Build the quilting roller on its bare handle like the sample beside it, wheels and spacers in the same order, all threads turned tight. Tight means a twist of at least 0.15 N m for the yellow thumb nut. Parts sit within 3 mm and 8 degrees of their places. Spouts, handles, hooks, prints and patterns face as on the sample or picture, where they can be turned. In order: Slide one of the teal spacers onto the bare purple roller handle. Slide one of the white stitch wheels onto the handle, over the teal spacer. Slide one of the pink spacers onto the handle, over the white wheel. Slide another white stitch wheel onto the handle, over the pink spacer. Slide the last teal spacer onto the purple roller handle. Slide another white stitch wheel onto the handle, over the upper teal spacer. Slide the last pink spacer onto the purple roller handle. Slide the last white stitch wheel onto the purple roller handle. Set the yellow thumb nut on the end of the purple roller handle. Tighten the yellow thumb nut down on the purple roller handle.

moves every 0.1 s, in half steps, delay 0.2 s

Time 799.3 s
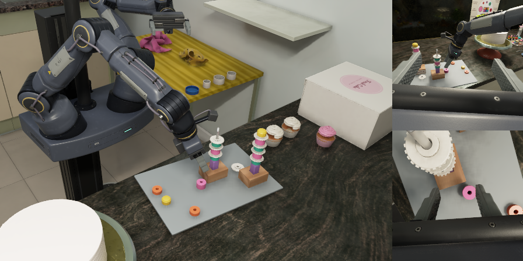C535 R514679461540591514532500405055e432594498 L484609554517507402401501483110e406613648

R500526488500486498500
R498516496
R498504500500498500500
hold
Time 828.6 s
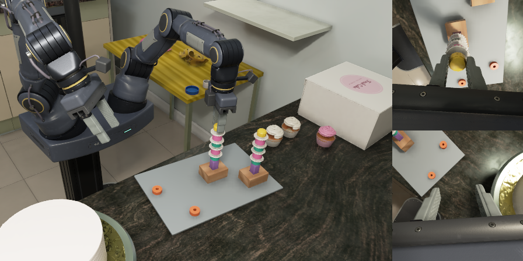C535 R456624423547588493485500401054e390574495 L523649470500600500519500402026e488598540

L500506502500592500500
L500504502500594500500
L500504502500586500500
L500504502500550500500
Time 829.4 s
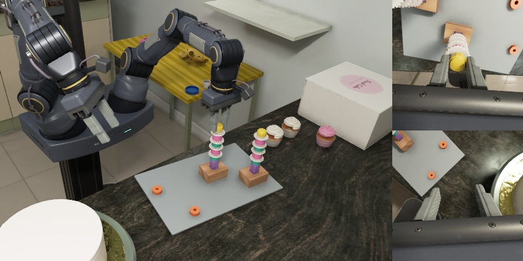C535 R456624423547588493485500401054e390574495 L523650470500600500420500440026e492599542

L500502502500496500500
L500502502500484500500
L498502502500452500500
L498502502500420500500
L500500502500402500500
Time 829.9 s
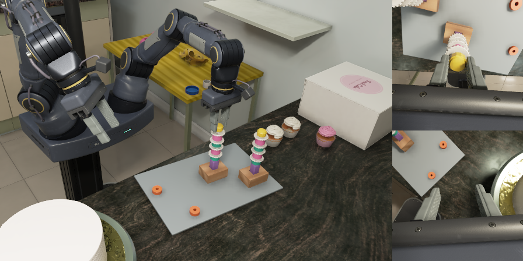C535 R456624423547588493485500401054e390574495 L524649470500600500423500436026e492599542

L500498504500394500500
L498498504500392500500
L498498502500394498500
L498498502500392500500
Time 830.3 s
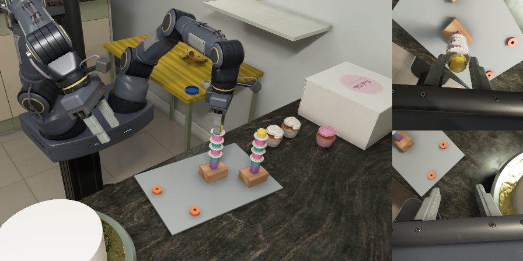C535 R456624423547588493485500401054e390574496 L524650470500600500482500402036e490598541

L498498502500390500500
L500498502500392500500
L498500502500390500500
L498500502500392500500
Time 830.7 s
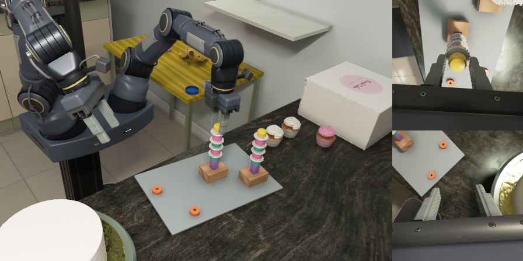C535 R456624423547588493485500401054e390574496 L523650470500600500558500419036e488597540

L498498502500392500500
L500498504500390500500
L500498504500392500500
L498498502500392500500
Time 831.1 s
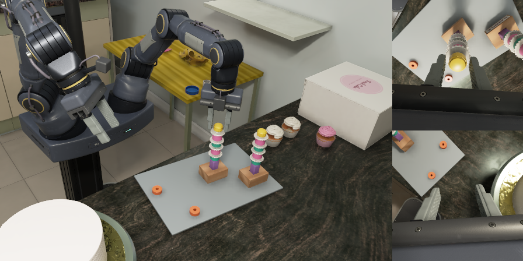C535 R456624423547588493485500401054e390574496 L523650470500600500599500487036e485597539

L498500502500392500500
L498500502500390500500e483502487
L498498502500392500500
L498498502500390500500
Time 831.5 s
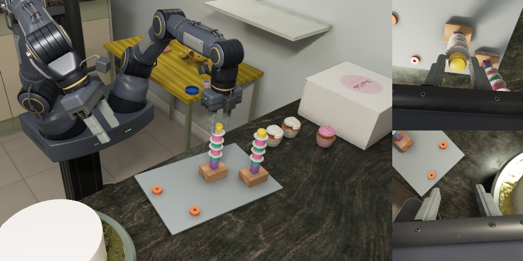C535 R456624423547588493485500401054e390574496 L524650470500600500577500564036e483597537

L500498502500392500500
L500500504500392500500
L500500504500392500500
L498498502500392500500
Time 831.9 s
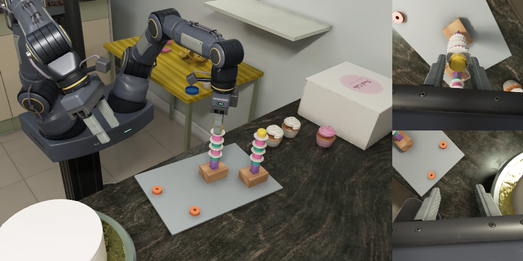C535 R456624423547588493485500401054e390574496 L523650470500600500506500600036e480597535

L498498502500392498500
L498500502500390498500
L498500502500392500500
L500498502500392500500
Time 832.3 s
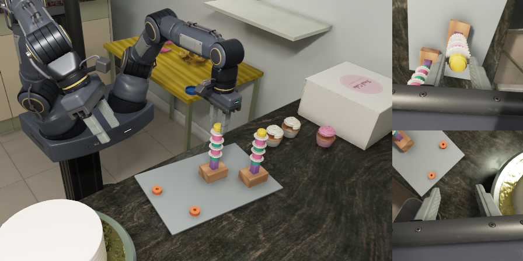C535 R456624423547588493485500401054e390574496 L523650470500600500431500573036e477597533

L500498504500394500500
L498498504500392500500
L498498504500402500500
L498498502500440498500
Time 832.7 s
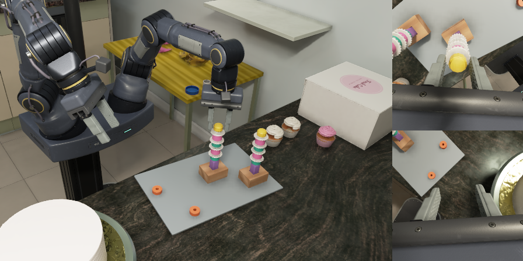C535 R456624423547588493485500401054e390574496 L524650470500600500400500500036e475598531

hold
L500500502500498500500
hold
hold
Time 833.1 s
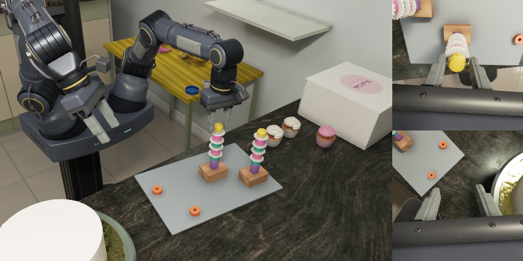C535 R456624423547588493485500401054e390574496 L523650470500600501410500455036e473598531

L500498504498502500464
L498498504498506500500e496502496
L498498504500508500500
L498498502500514500500
